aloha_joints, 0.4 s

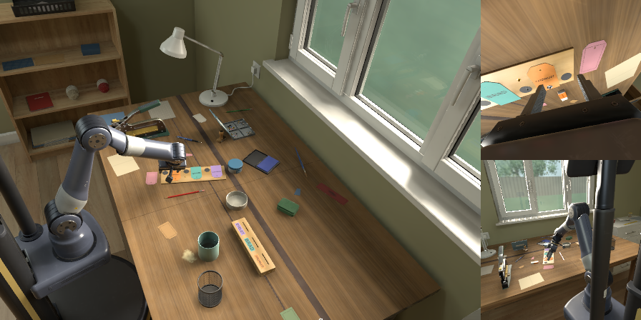R joints 8 33 87 35 64 -90, 524 57 791, 8 52 -85, -92 37 14, 65. Torso joints 297. Base. Camera -12 -1048 1929, 49 57 -66, 79 -61 5
[0.132, 0.574, 1.515, 0.619, 1.126, -1.575, 0.60, 0.297, 0.000, 0.000, 0.000]

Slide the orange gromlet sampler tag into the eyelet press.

[0.274, 0.550, 1.660, 0.936, 1.044, -1.915, 0.59, 0.297, 0.000, 0.000, 0.000]
